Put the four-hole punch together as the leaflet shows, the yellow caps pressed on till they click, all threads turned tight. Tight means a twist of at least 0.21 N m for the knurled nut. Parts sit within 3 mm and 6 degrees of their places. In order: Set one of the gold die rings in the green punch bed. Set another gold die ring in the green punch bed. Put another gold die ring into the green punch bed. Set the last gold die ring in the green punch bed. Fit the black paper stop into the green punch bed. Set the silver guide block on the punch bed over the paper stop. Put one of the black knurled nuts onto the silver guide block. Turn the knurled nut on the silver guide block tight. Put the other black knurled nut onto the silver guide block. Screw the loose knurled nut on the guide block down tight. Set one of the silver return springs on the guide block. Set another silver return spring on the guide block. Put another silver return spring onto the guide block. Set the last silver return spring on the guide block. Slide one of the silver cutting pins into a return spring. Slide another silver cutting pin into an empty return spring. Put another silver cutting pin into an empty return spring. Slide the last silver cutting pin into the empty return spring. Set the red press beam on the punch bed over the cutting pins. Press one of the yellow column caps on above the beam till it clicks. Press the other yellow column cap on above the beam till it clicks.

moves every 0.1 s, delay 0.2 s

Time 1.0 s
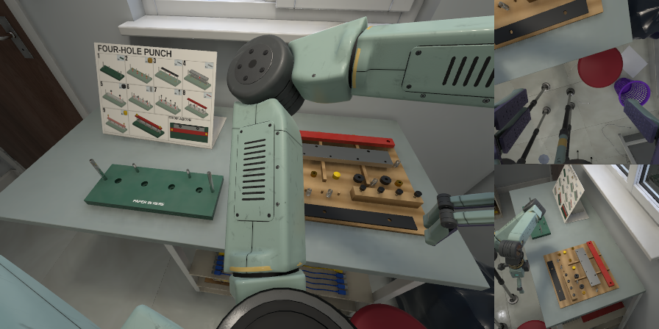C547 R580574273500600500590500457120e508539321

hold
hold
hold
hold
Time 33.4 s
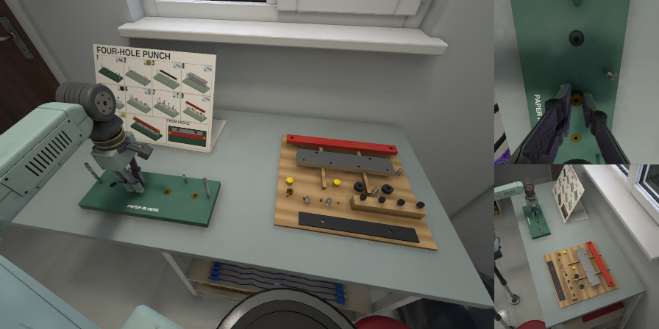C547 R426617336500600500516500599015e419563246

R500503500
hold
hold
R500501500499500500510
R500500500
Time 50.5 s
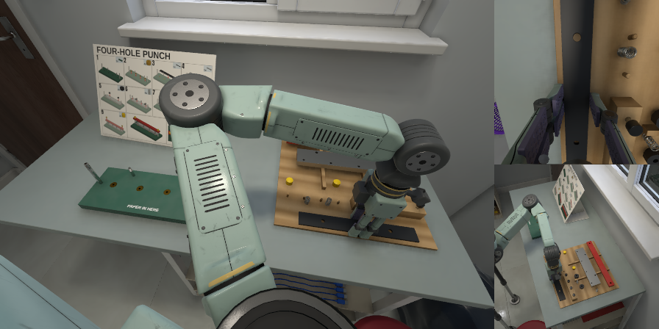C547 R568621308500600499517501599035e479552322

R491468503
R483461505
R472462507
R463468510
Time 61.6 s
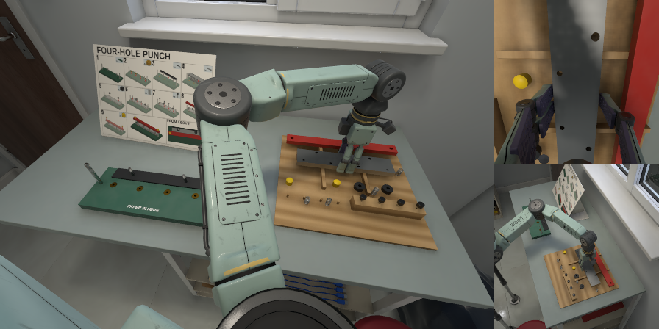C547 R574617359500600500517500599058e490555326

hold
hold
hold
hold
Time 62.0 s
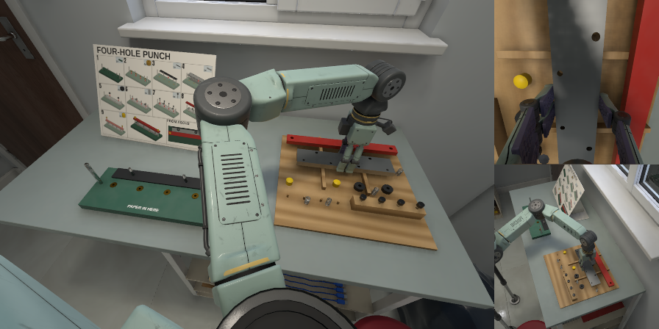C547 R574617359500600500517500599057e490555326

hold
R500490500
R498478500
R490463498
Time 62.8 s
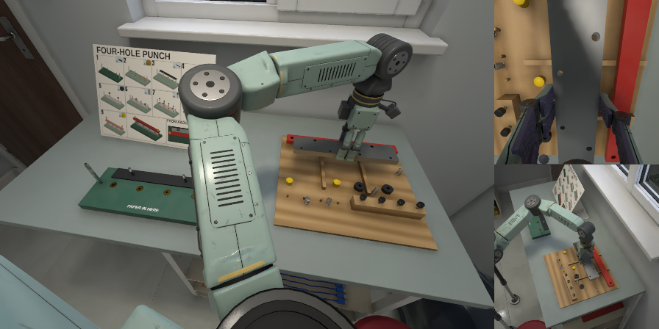C547 R563598357501600501517499599057e483547321

R449478492
R449484492
R448488493
R446490492
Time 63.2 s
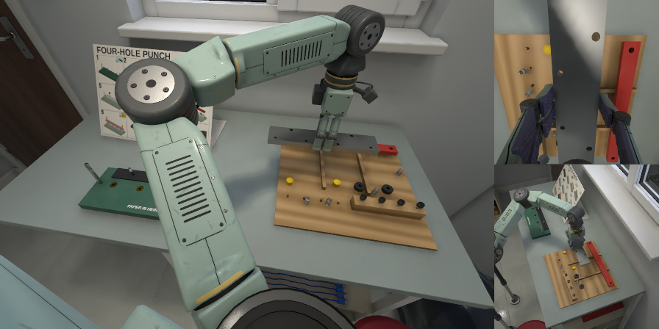C547 R544591355501600501517499599057e465543312

R446492491
R447494492
R446496492
R445497492
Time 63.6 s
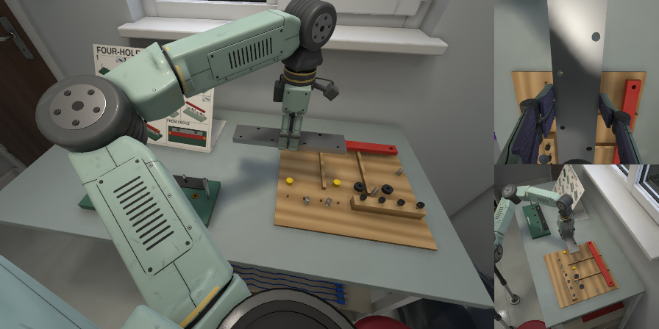C547 R518588351501600500517499599057e449544299

R447497492
R447498492
R446498492
R447498492
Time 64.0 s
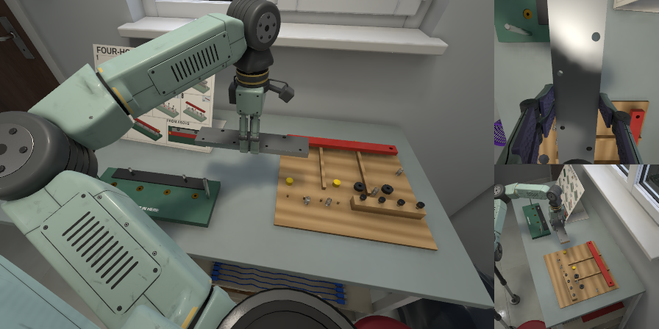C547 R497588348501600500517500599057e435549285

R446498492e482505466
R447498492e488492463
R446498492e490491464
R448497492500499501500e491500471
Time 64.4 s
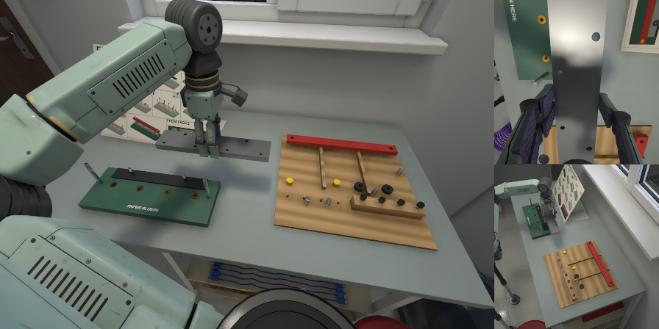C547 R471588344501600500517500599057e427550270

R447498492e491506475
R449498493500499500500e493505478
R451499493e498492477
R463506494e499493481
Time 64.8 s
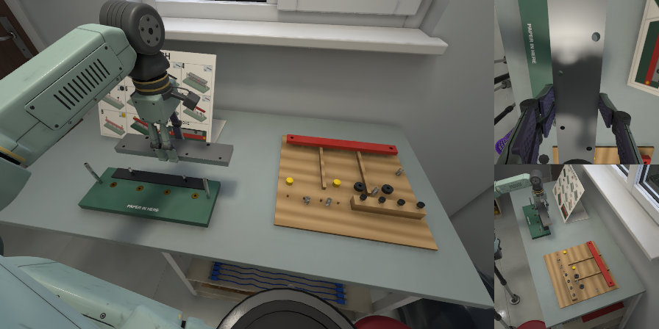C547 R450588341501600500517500599057e424552258

R473514495e497503487
R484529498e494515492
R491539499e494518495
R497534500
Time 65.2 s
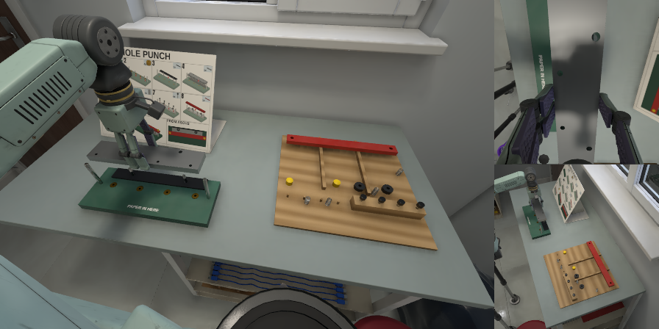C547 R437598339500600500516500599057e422553252

R500521500
R500508499
hold
hold
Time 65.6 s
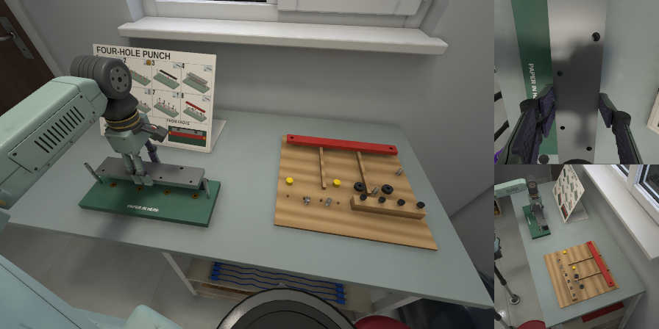C547 R436607339500600500516500599057e420559251

hold
R500498500
R500500500
R500502500
R501503500
R500503500
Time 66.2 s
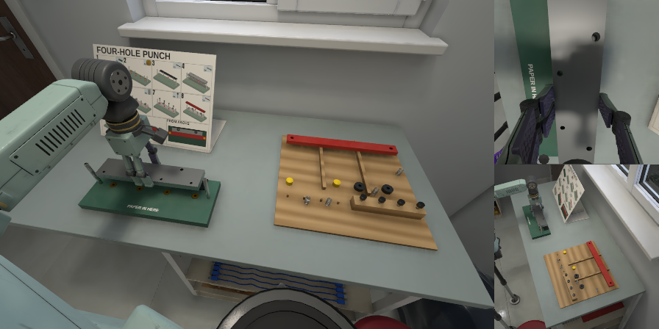C547 R436608339500600500516500599057e420559251

R500503500
R500503499
R500503499
R500502500
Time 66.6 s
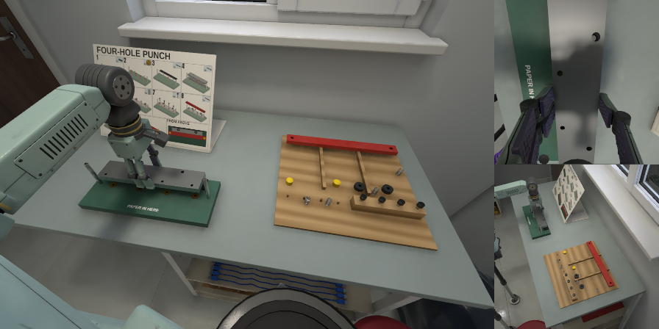C547 R436610339500600500516500599057e420560250

R500502500
R500503500
R500504500
R500503500
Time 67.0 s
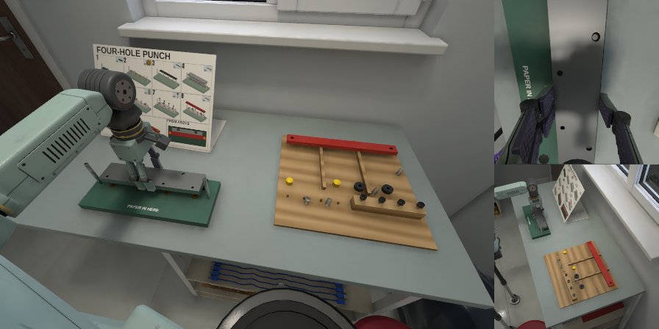C547 R436612339500600500516500599057e420561250

R500503500
R500503500
R501503499
R501501499
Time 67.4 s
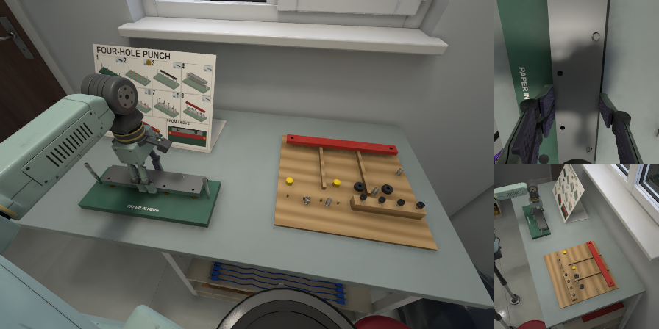C547 R436615339500600500516500599057e420563250

R500499500
hold
hold
hold
R500500500500500500510
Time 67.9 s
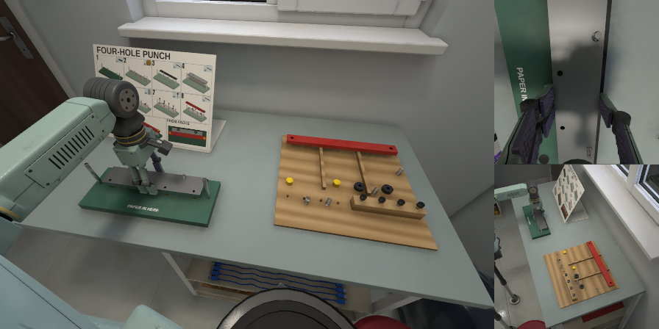C547 R436616339500600500516500599057e419563250

R500500500500500500509
hold
R500500500
hold
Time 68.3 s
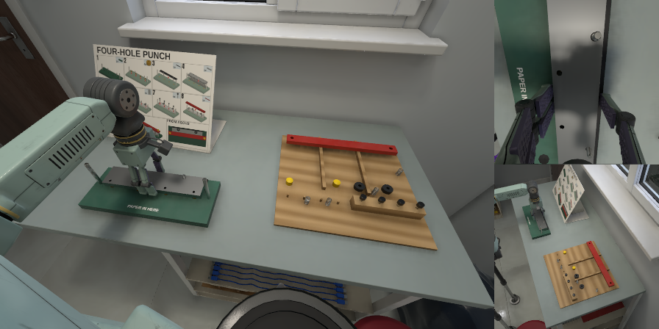C547 R436616339500600500516500599066e419563250

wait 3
R501490500
R503479500500499500472
R513470500500496500500
R524467499500492500500
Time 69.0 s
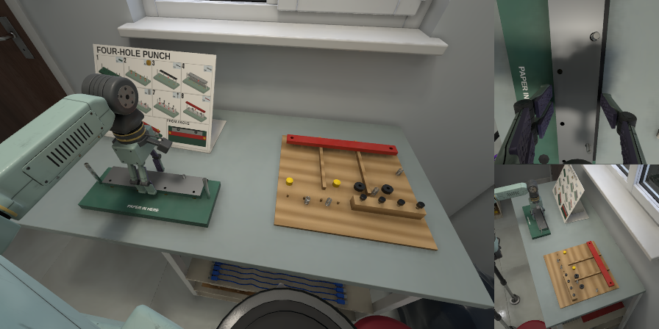C547 R437611339500600500515500599066e420561251

R537469499500490500500
R546478499499490500500
R550485500499490500500
R551489500500489500500
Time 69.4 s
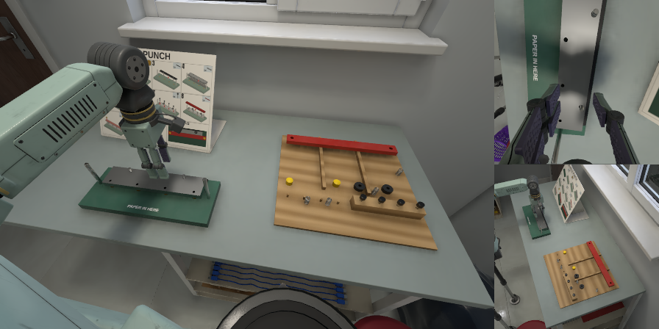C547 R452599339500600500502500600038e423552254

R552493499500489499500
R553495499500490499500
R552497499500490499500e508497526
R553498499500489500500e510499530
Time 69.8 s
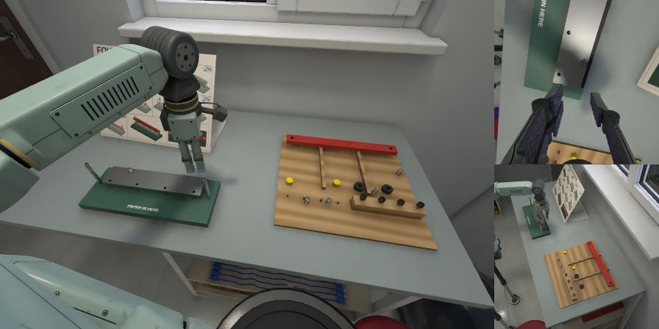C547 R475595338500600500486500599039e427545262

R552500499500489500500e513495530
R553500499500490499500e514501534
R551500499500490499500e517500535
R552500500500489499500e520502538
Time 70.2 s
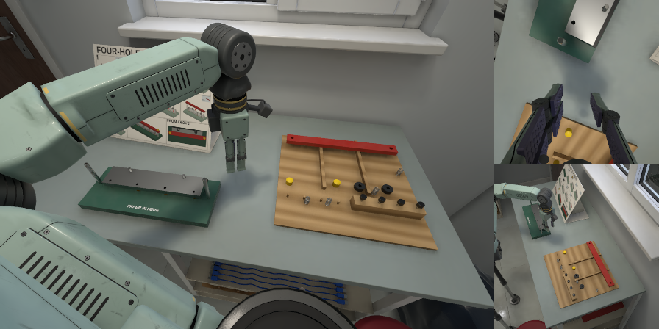C547 R498594338499600500470500595039e432544276

R553500499500489499500e523502539
R552501499500490499500e526499536
R551500499500490500500e530503538
R553500499500489500500e532502536
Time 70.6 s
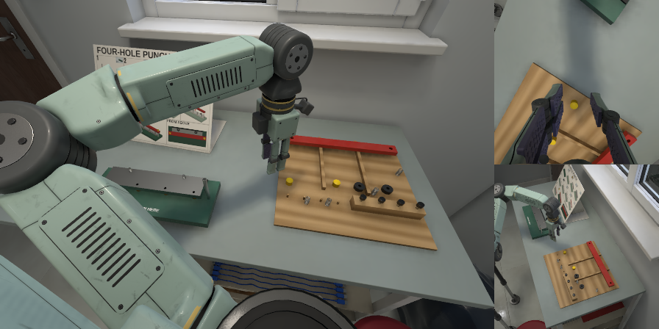C547 R521595337500600500455500589039e443544293

R553502500500489499500e535503535
R551502499500490499500e537505533
R551502499500490499500e541501529
R552503499501489500500e542497524
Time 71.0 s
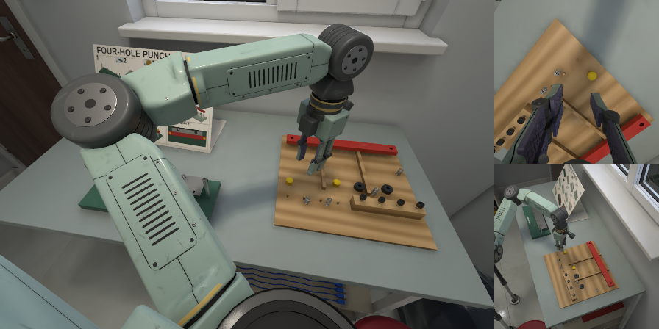C547 R547595337500600499440500580039e459545309

R551504499501490500500e542506525
R551505499500490499500e544510524
R552508499500489499500
R551509499501490500500
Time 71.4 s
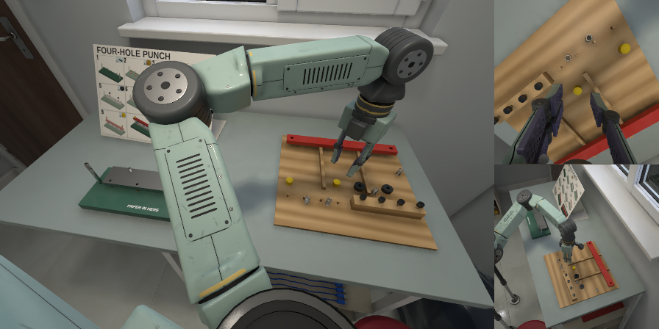C547 R567597336499600499429500571039e479547320

R551512499501490499500
R549516500501489499500
R542522500501490499500
R534527500501491499500
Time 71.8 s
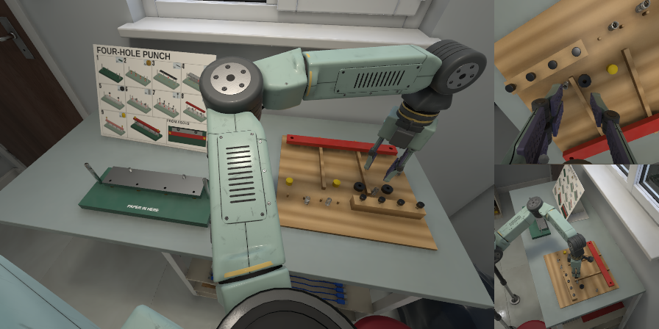C547 R592604335499600500417499556039e500547325

R520526500500494499500
R507520501
R501510501
hold
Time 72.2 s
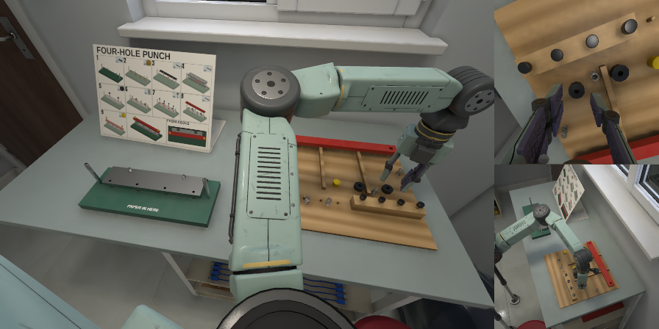C547 R599613335499600499414500550039e509551327

hold
hold
hold
R499506500
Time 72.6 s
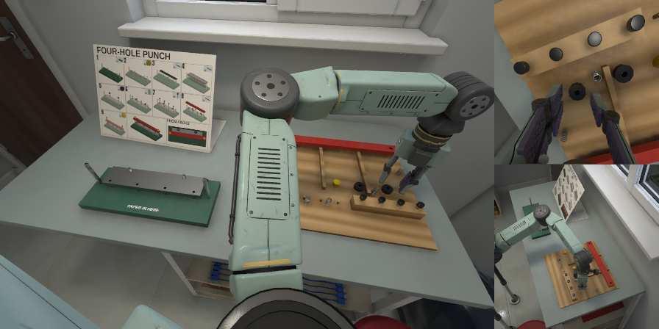C547 R599614335500600500414500550038e509552327

R499512499
R499514499500499500500
R500513500
R500510500
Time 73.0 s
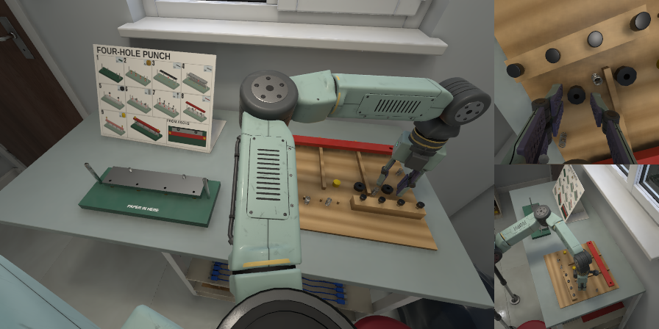C547 R599618335500600500413500550039e509553327

R500506500
hold
R500501500
R500500500500500500479
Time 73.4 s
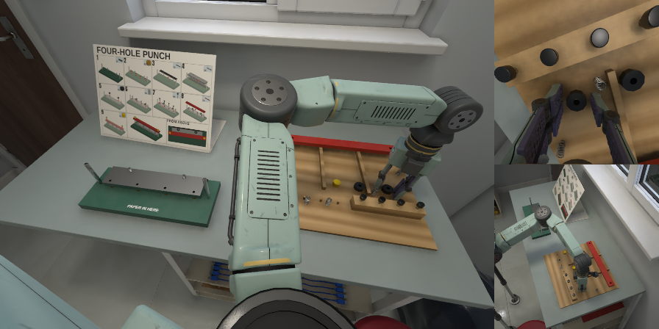C547 R599621335500600500413500550039e509555328

hold
R500500500
hold
hold
hold
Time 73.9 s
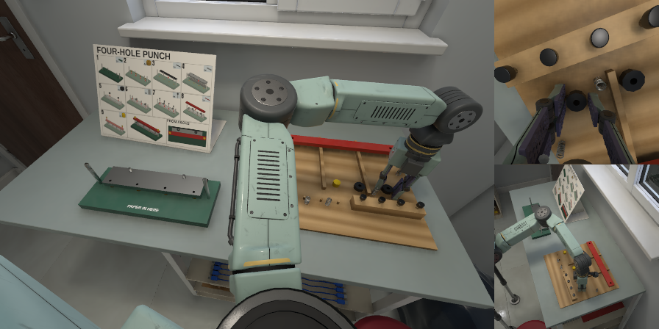C547 R599621335500600500413500550026e509555328

hold
hold
R500500500500500500490
hold
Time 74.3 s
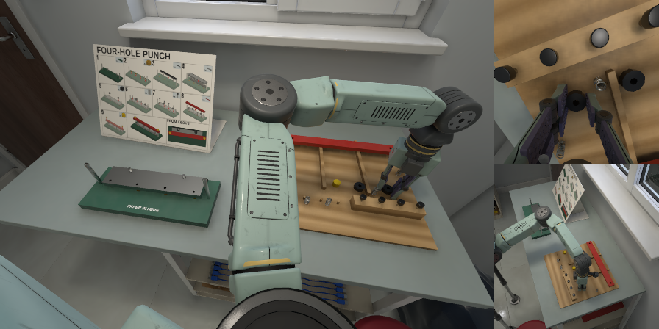C547 R599621335500600500413500550025e509555328

hold
hold
hold
R500490500
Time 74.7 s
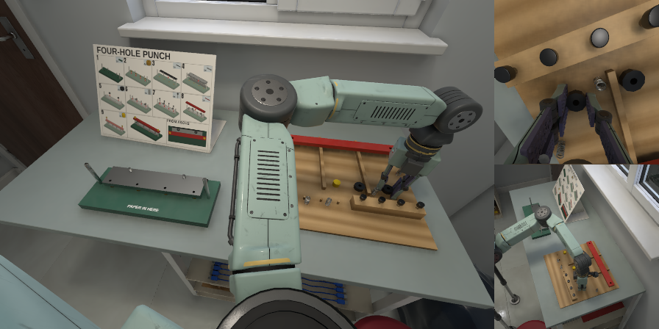C547 R599621335500600500413500550025e509555328

R498479500500499500500
R490467500500495500500
R480460501500491500500e483483494
R468463501500488501500e471494496
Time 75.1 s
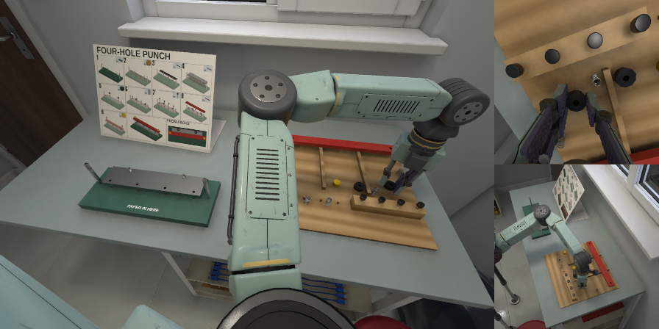C547 R597612335500600500412500547025e507550326

R459470501500488501500e463497495
R453479502499488500500e457494491
R450484502499488500500e454493487
R448490502500488501500e454495485
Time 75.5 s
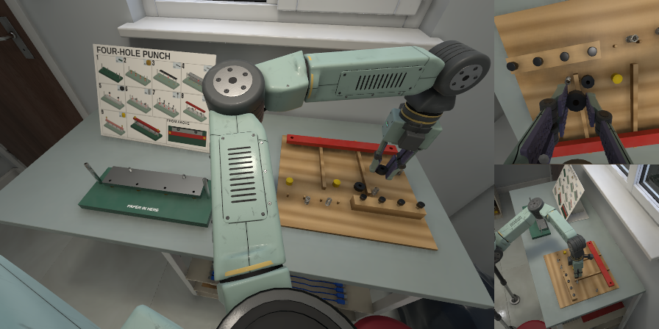C547 R580598336501600500405501530025e491547323

R446494502499488501500
R447497502499488501500
R447499502499488501500
R446500502499487501500
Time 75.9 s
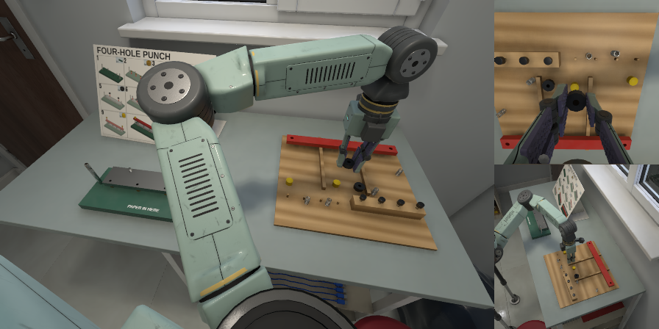C547 R557595337501600500401501513025e470546315

R446500502500487501500
R446500502500488501500
R446500502500488500500
R446501502499488500500
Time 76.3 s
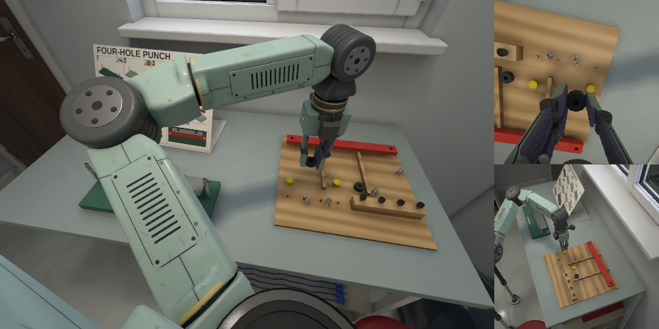C547 R534595338500600501400500494025e451547303

R447501502499488501500
R447500502500488501500
R447501502500488501500e476501463
R447502502500488500500
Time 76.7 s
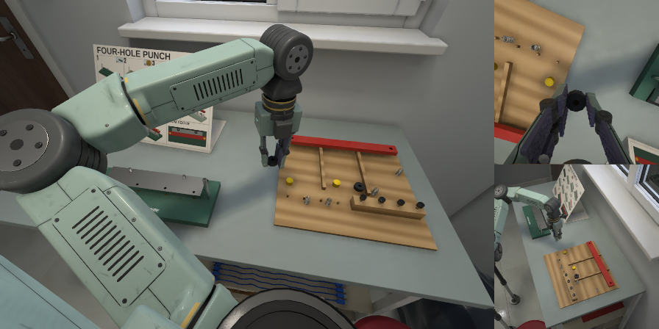C547 R507595339500600500404500473025e437549288

R447502502500488500500
R447503502500488501500
R448504502500488501500
R448506502500488501500
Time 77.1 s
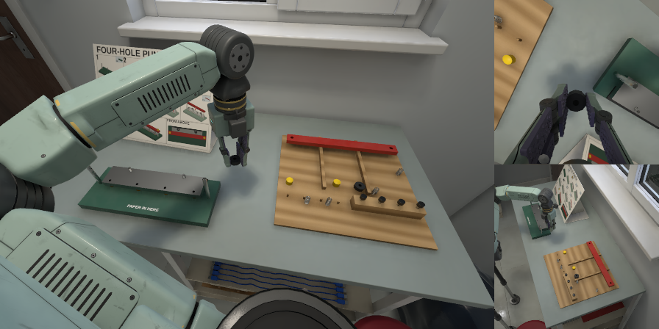C547 R484596340500600500410500456025e428551272

R449509502500488501500
R452513502500489501500
R459516502500490500500
R474517501500493500500
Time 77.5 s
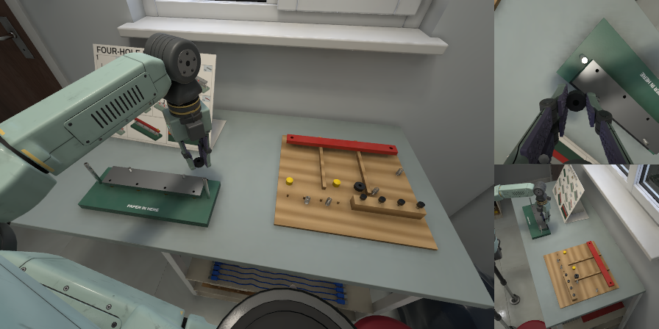C547 R462601340500600500419500441025e423555261

R489516500
R498509500
R500503500500500501500
hold
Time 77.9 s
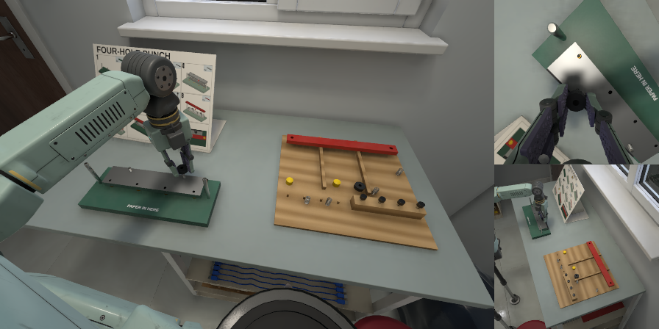C547 R457606341500600500422500437024e422558258

hold
R500501500
R499503500
R499505500
